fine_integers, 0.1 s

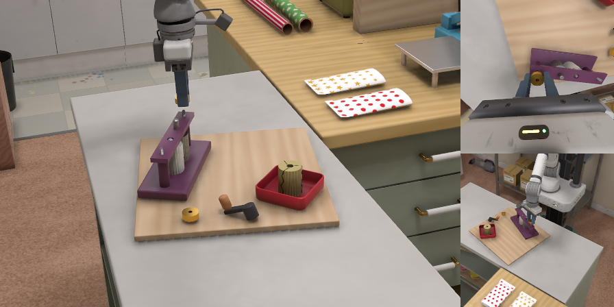R 604 169 135, 1 0 -100, -30 -96 -1, 27. Camera 299 -1129 708, 26 85 -47, 95 -31 -4
60414,16933,13482,-31025,4706,-218,2657

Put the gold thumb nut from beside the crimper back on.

60291,16908,13055,-31118,4027,-214,2255
